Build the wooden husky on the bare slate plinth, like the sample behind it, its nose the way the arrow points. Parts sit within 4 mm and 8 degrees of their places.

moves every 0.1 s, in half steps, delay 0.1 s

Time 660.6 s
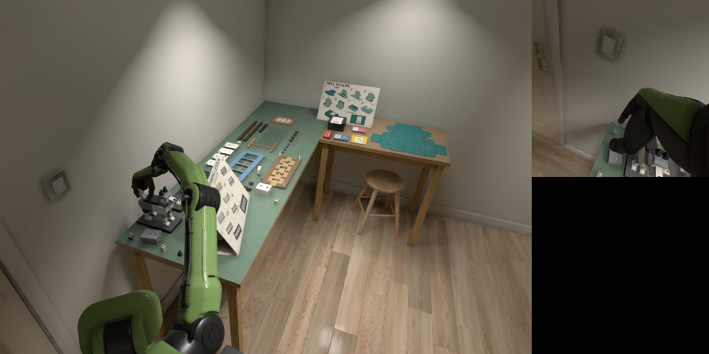C535 R387689486487597480407495537019t515523624i515571625m506544574r490540566e455645428

R500526500e498528499
hold
hold
hold
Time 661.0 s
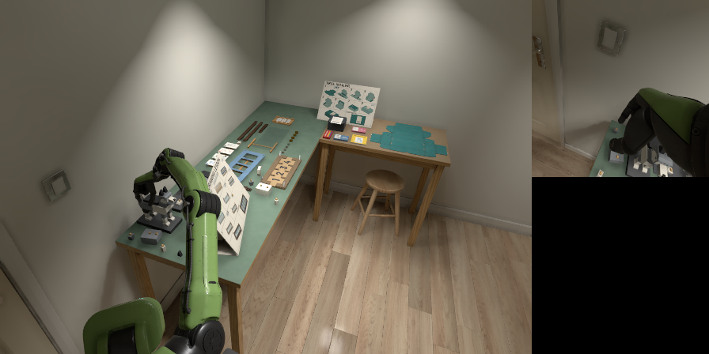C535 R387693486487597481407495537019t515523624i515571625m506544574r490540566e455651428

hold
R495526507502502501500
R493554512503504499500
R493584519503504497500
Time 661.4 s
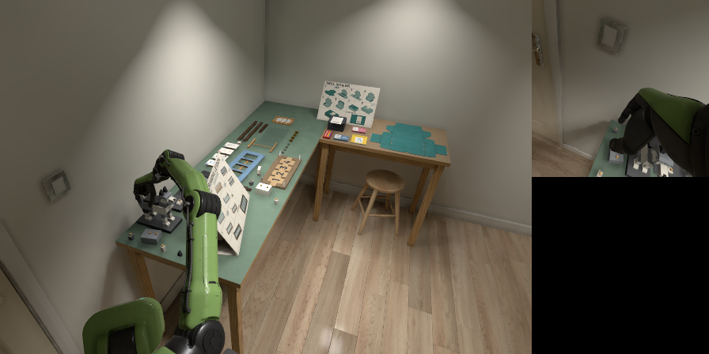C535 R386699488487597482408495538019t515523624i515571625m506544574r490540566e455652429

R494600521505506498500
R498608518508506496500
R503608514508506496500
R508608512508506496500
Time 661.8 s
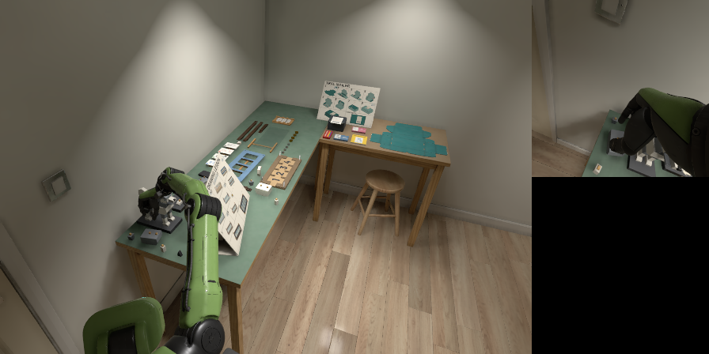C535 R385718491489598486409496541019t515523624i515571625m506544574r490540566e455657432

R512608509508506495500
R516608504508508495500
R519604501508508495500
R518580498507506494500
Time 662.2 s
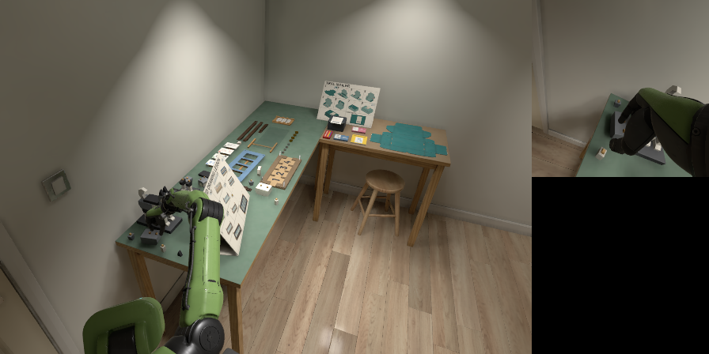C535 R388741493492599492411496545019t515523624i515571625m506544574r490540566e456664435

R512552496
R505524498
R503508499
hold
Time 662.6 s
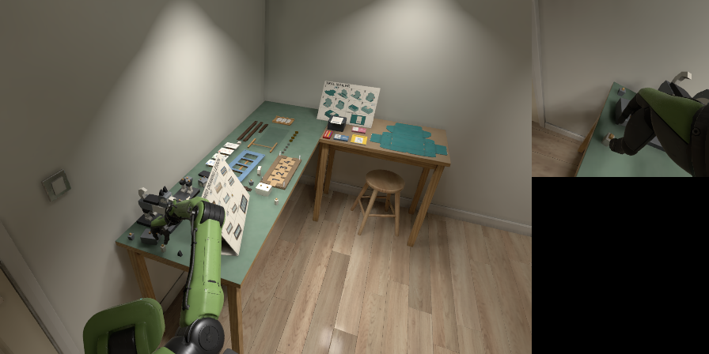C535 R391751493494600494412497547019t515523624i515571625m506544574r490540566e456668437

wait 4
R500498500
hold
hold
hold
R501510496498506499500
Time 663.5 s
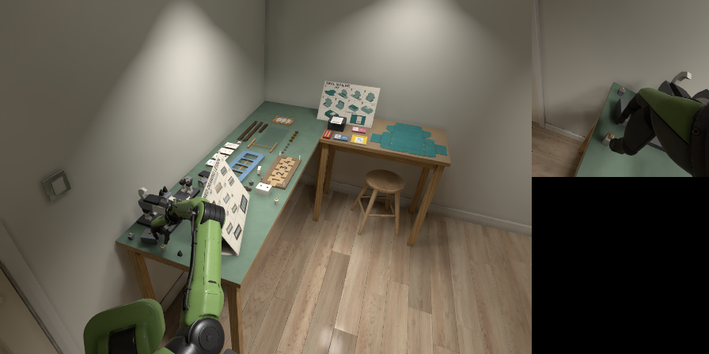C535 R391751493494600494412497547019t515523624i515571625m506544574r490540566e456669437

R502522494496510499500
R502528494499508497500
R500528496501502496500
R499528497506500496500
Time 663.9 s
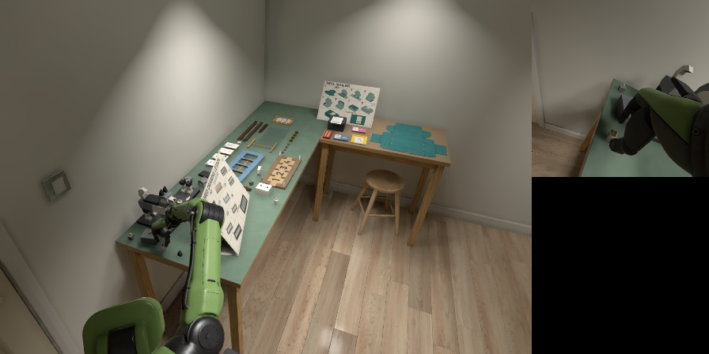C535 R391755492495600493414499551019t515523624i515571625m506544574r490540566e455669437

R498530499508502495500
R498522499
R498514499503500497500
hold
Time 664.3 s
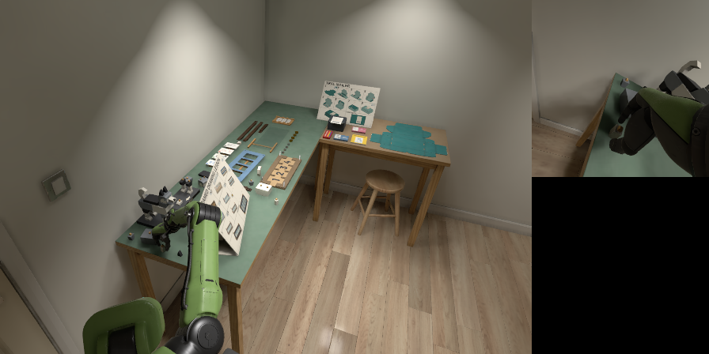C535 R391760492498600497415500552019t515523624i515571625m506544574r490540566e453670438

hold
hold
Rt500505500i500496500
hold
Rt500505500
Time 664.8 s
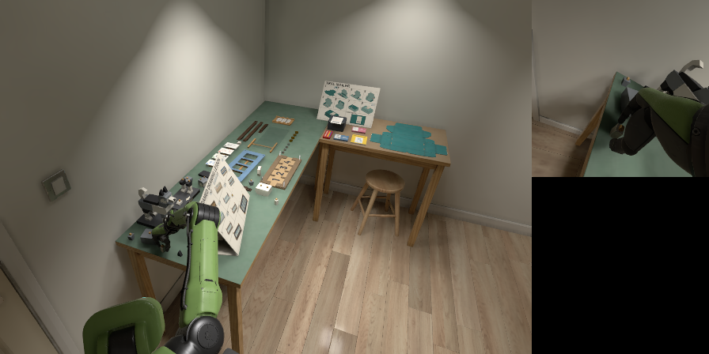C535 R391761492498600498414500552018t515524624i515570625m506544574r490540566e452670438

Rt500505500i500496500
Rt500504500i500496500
Rt500504500i500496500
Rt500504500i500496500
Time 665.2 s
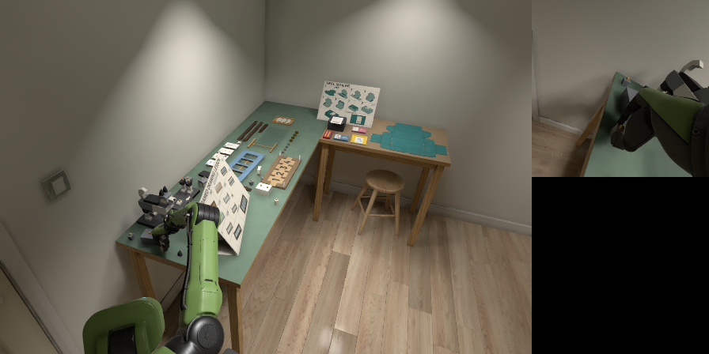C535 R391761492498600498414500552008t515531625i516564625m506544574r490540566e453670438

Rt500504500i500496500
Rt499505500i500496500
Rt500502499i500499499
Rt500505498i500495498m500500499r500500499
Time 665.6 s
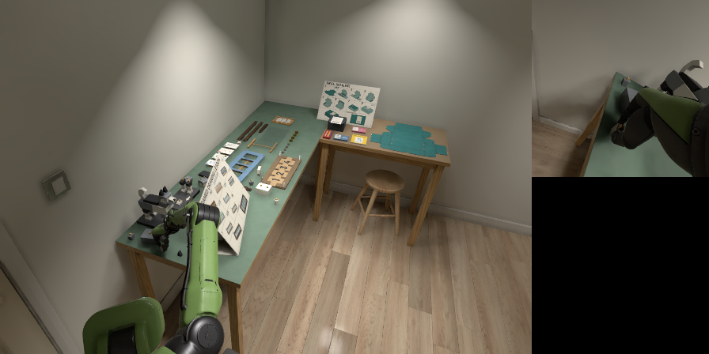C535 R391761492498600498414500552004t515533625i515562626m506544574r490540566e453670438

Rt501509497i501490497m500500497r500500497
Rt501511497i502489497
R498498499504496500500m500500497r500500497
R497492501504494501500t501511497m500500497r500500497
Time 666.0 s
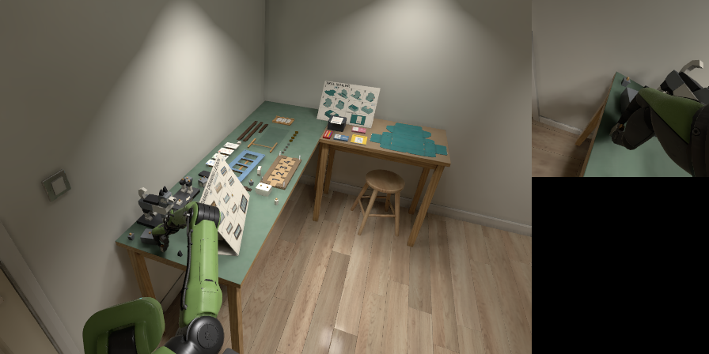C535 R391761492498600498414500552003t515534624i516561625m507544572r490540564e453670438

R499482502501494503500m500500497r500500497
R502468501497492503500m500500497r500500497
R500450500495488502500
R501452498495488502500m500500497r500501497
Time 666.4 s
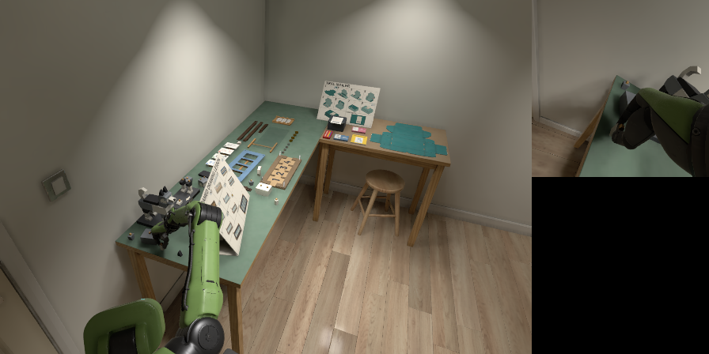C535 R391757492497600498412498547003t515535624i516561625m507544569r490540560e455670437

R501474498
hold
Rm500500497r500501498
hold
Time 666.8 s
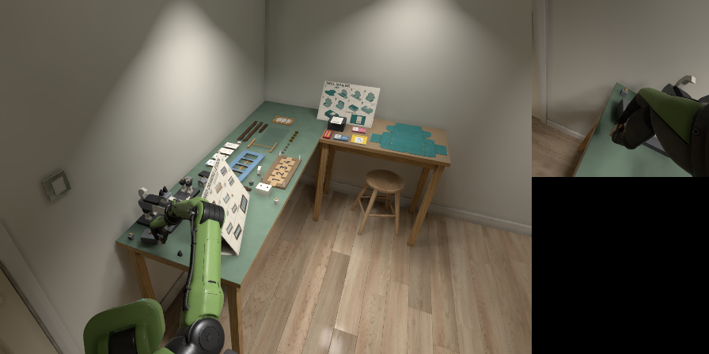C535 R391751492496600496409498542003t515535624i516561625m507544566r490541558e456668437

R501494498e502492501
R501480498m500501499r499502499e502478501
R500464500e502464501
R501454498e502458501
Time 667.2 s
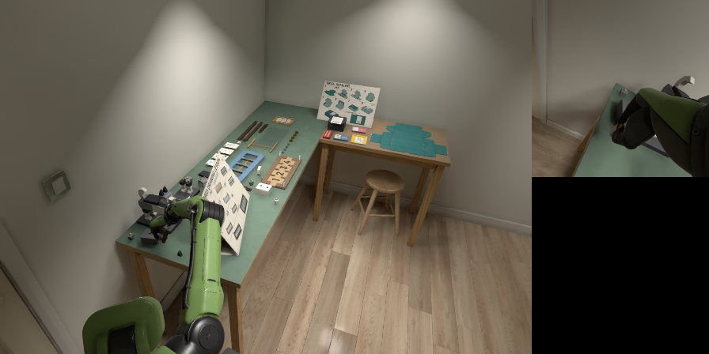C535 R391748492496600496410498543003t515535624i516561625m507545563r490543556e456664437

R501452498e502454501
R501458498e502456501
R500472500e500468500
R500488500
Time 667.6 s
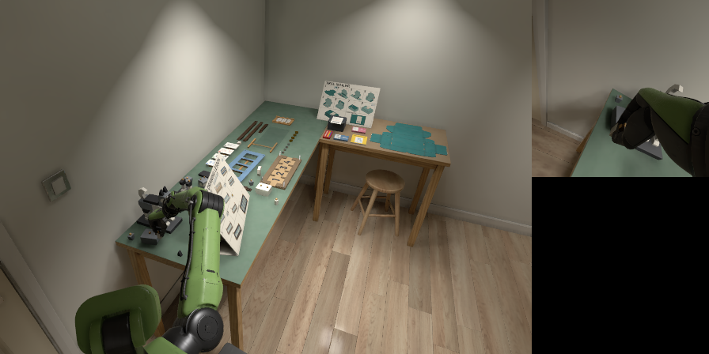C535 R391739492496600496410498543003t515535624i516561625m507545563r489544555e456657437

hold
hold
Rt502511497
hold
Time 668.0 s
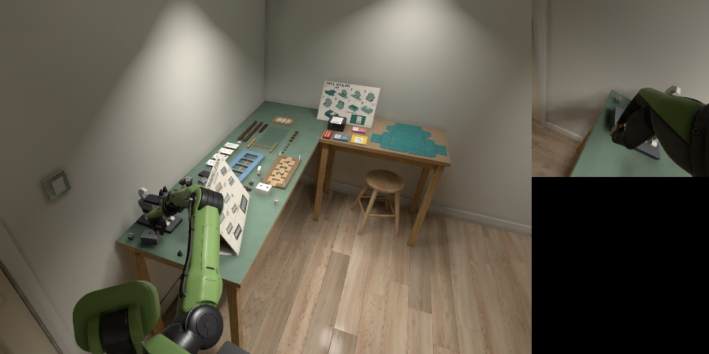C535 R391738492496600496410498543003t515535624i516561625m507545563r489544555e456655437

R498490499
R491466501499498504500
R486438503496496505500
R482412502493494506500
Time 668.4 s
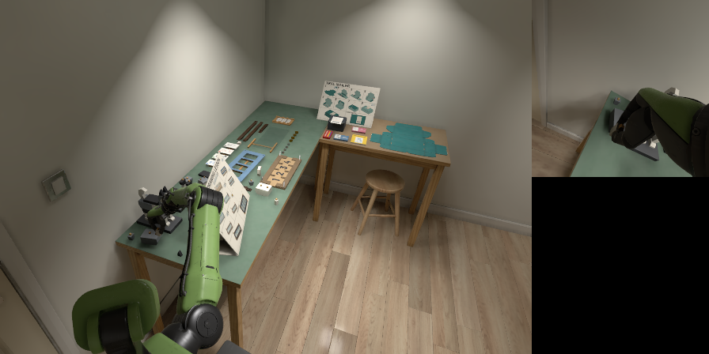C535 R390735492495600496409497542003t516535624i516561625m507545563r489544555e456653437

R481396499492494505500
R484390496492494505500
R490390492492494505500
R496390488492494504500
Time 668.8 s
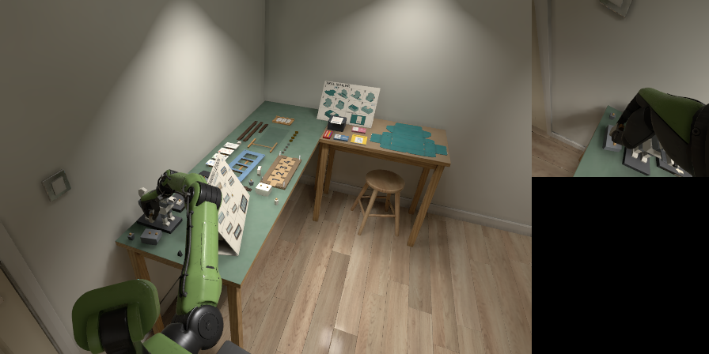C535 R387715492491599490408496539003t516535624i516561625m507545563r489544555e455647434

R501390485492494504500
R503390480492494504500
R506400477495494502500
R507424481496494500500
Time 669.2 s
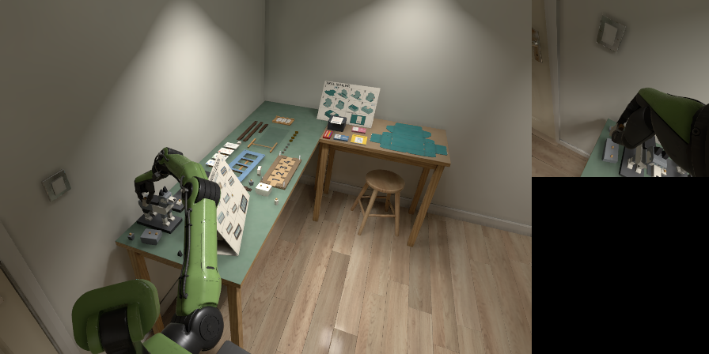C535 R386691489489598484406495535003t516535624i516561625m507545563r489544555e455640430

R507452488
R504480495
hold
R501500498
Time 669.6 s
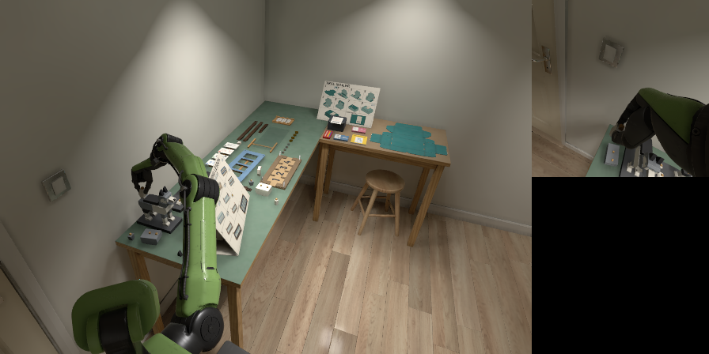C535 R388680486489598482406496532003t516535624i516561625m507545563r489544555e455637428

hold
hold
hold
B500500496
B499500486
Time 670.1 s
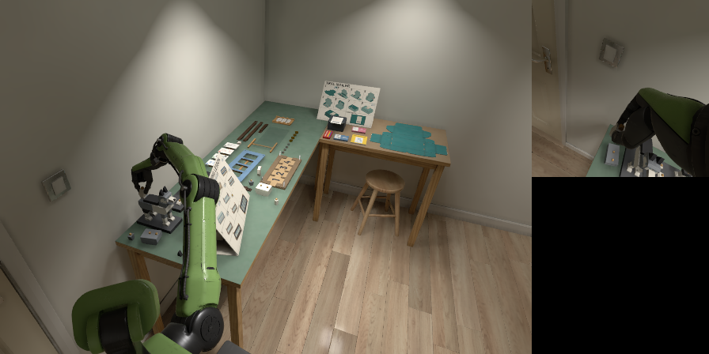C535 R388680486489598482405496532003t516535624i516561625m507545563r489544555e455637428

B499500472
R504500499 B498500458
R506500502 B498500446
B497500437
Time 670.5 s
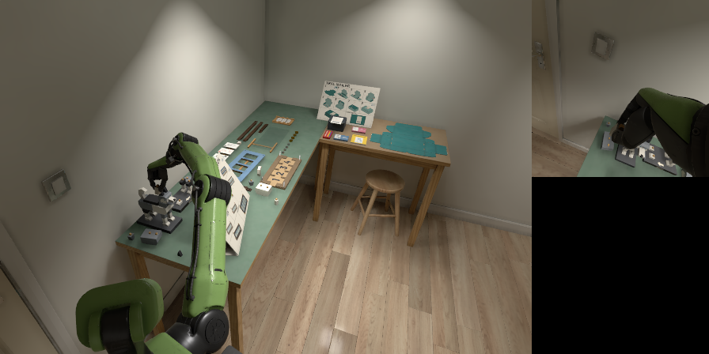C535 R408680493487598483410496543003t516535624i516561625m507545563r489544555e468637428

R504498499 B497500430
R502498498500500502500 B497500426
B497500422
B496500422
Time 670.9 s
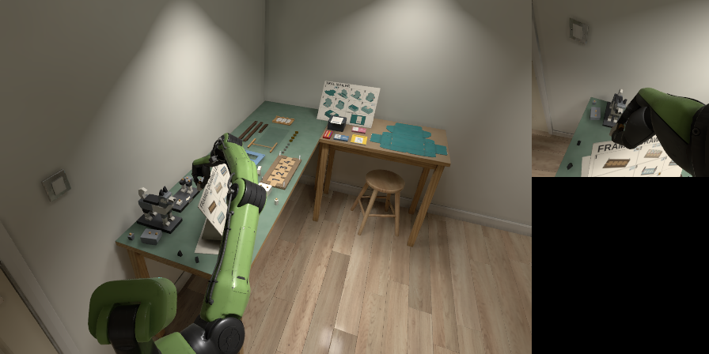C535 R444680498484598486419495559003t516535624i516561625m507545563r489544555e488637424

B496500424
B496500428
B497500435
B497500444
